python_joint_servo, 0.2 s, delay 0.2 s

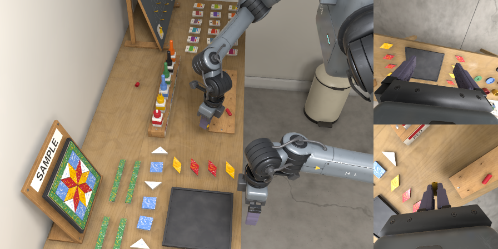R joints 36 24 -75 90 -70 -57 -16, 373 -91 97, 17 -7 -98, -42 -91 -1, 13. L joints -36 7 -1 136 28 -100 -23, 220 290 209, 0 0 -100, 0 100 0, 94. Torso joints 697. Base. Camera 335 842 1119, 7 -67 -74, -99 -11 0
right.servo_j([0.637, 0.415, -1.316, 1.566, -1.230, -1.003, -0.280])
right.gripper.move(0.013)
left.servo_j([-0.633, 0.119, -0.019, 2.368, 0.492, -1.751, -0.399])
left.gripper.move(0.094)
torso.move(0.697)
base.move(0.000, 0.000, 0.000)

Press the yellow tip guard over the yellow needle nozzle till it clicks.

right.servo_j([0.805, 0.529, -1.277, 1.584, -1.348, -0.477, 0.300])
right.gripper.move(0.000)
left.servo_j([-0.635, 0.121, -0.021, 2.370, 0.492, -1.752, -0.396])
